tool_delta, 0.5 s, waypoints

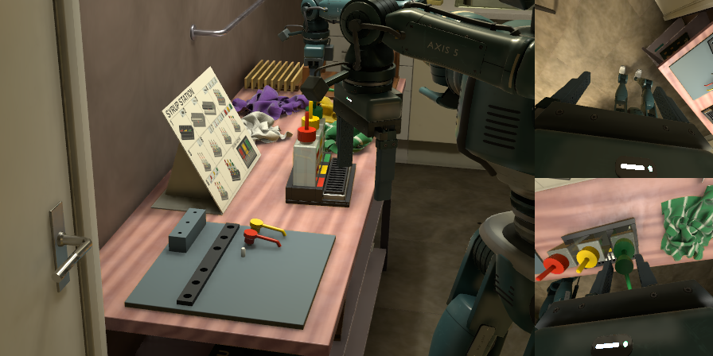R 124 650 2145, 1 100 -1, 15 0 99, 40. L 129 445 1077, 0 100 0, -33 0 95, 110. Base. Camera 884, 0 39 92, 100 0 0

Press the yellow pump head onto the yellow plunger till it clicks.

R516477470 L499500500 B500500500
